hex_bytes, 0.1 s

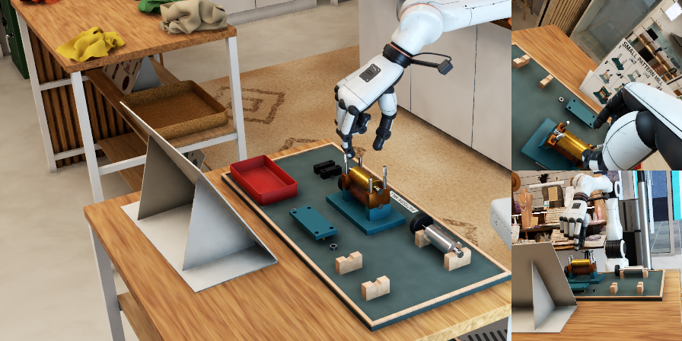R 171 816 1645, -6 99 11, -90 -1 -43, 26, tips 21 33 176, 22 100 178, 9 61 105, -14 57 94, -30 55 85. Camera 994, -4 46 89, 100 8 0

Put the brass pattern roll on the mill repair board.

80F7FB8AD800800800CE9800800800800800800800800800800800800800800800
